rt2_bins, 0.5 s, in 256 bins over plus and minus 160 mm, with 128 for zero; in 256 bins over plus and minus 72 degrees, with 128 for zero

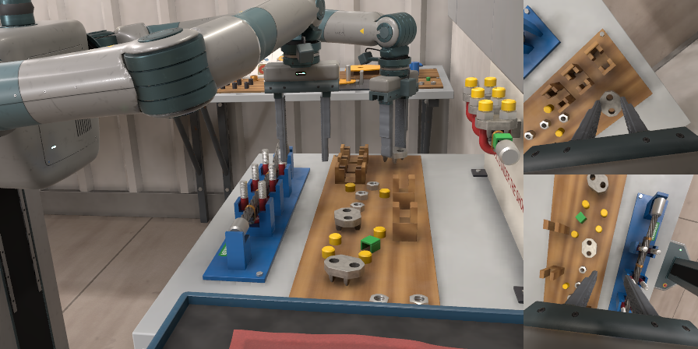R 600 18 123, -1 0 -100, -99 -13 1, 63. L 743 313 49, 0 0 -100, 47 88 0, 45. Camera 818 -1006 447, -27 91 -33, 96 26 -6

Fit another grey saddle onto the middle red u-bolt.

0 176 101 87 128 128 134 129 127 129 137 128 128 128 185
